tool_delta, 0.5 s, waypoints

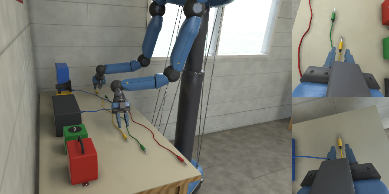R -360 543 1716, -24 78 58, 92 0 39, 32. L -92 544 1076, 23 78 -59, -93 0 -36, 31. Base. Camera 1405, 2 33 94, 100 -5 0

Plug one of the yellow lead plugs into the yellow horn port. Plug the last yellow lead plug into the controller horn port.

R497497553500501501500 L496502550501499498500 B500500500
